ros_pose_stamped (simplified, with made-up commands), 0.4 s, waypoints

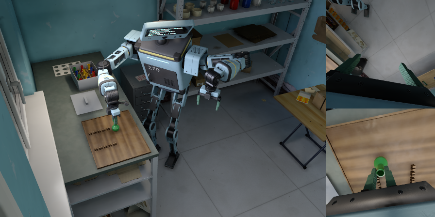R 608 -79 92, -1 0 -100, 59 80 0, 22. L 378 456 262, 0 0 -100, 0 100 0, 110. Base. Camera 1763 779 1376, -70 -32 -64, -43 90 3
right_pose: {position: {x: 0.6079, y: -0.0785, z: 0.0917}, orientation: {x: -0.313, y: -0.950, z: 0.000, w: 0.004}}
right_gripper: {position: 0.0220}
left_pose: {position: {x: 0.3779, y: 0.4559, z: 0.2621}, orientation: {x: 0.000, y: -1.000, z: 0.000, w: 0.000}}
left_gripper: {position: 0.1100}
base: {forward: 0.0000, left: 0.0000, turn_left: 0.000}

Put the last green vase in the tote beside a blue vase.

right_pose: {position: {x: 0.6080, y: -0.0786, z: 0.1067}, orientation: {x: -0.313, y: -0.950, z: 0.006, w: 0.000}}
right_gripper: {position: 0.0005}
left_pose: {position: {x: 0.3776, y: 0.4557, z: 0.2627}, orientation: {x: 0.000, y: -1.000, z: 0.000, w: 0.000}}
base: {forward: 0.0001, left: 0.0002, turn_left: 0.000}
